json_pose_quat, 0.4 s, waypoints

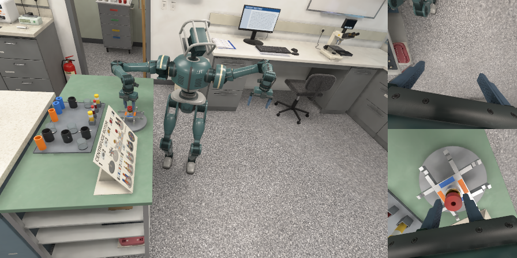R 386 -368 135, 0 0 -100, 12 99 0, 44. L 335 473 284, 0 0 -100, 0 100 0, 110. Base. Camera 1546 64 1034, -76 1 -65, -9 99 13
{"right": {"position": [0.386, -0.368, 0.135], "rotation": [0.001, -0.060, -0.998, 0.000], "gripper": 0.044}, "left": {"position": [0.335, 0.473, 0.284], "rotation": [0.001, -0.001, 1.000, 0.000], "gripper": 0.110}, "base": [0.000, 0.000, 0.000]}

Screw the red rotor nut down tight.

{"right": {"rotation": [0.001, 0.179, -0.984, 0.000]}}
